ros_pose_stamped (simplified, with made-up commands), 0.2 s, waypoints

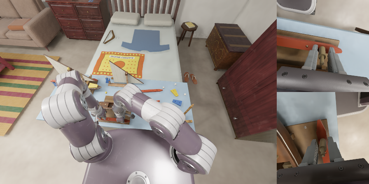R 289 154 59, 0 0 -100, -100 1 0, 28. L 291 316 59, 0 0 -100, 1 100 0, 28. Base. Head 5 57. Camera 12 10 914, 54 4 -84, 9 -100 0
right_pose: {position: {x: 0.2886, y: 0.1543, z: 0.0590}, orientation: {x: 0.705, y: -0.710, z: 0.001, w: 0.001}}
right_gripper: {position: 0.0277}
left_pose: {position: {x: 0.2912, y: 0.3158, z: 0.0592}, orientation: {x: 0.007, y: 1.000, z: -0.001, w: 0.002}}
left_gripper: {position: 0.0277}
base: {forward: 0.0000, left: 0.0000, turn_left: 0.000}
head: {pan: 0.087, tilt: 1.002}

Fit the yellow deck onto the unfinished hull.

right_pose: {position: {x: 0.2885, y: 0.1534, z: 0.0671}, orientation: {x: 0.704, y: -0.710, z: 0.000, w: 0.000}}
left_pose: {position: {x: 0.2912, y: 0.3145, z: 0.0672}, orientation: {x: 0.007, y: 1.000, z: 0.000, w: 0.001}}
base: {forward: 0.0000, left: -0.0001, turn_left: 0.000}
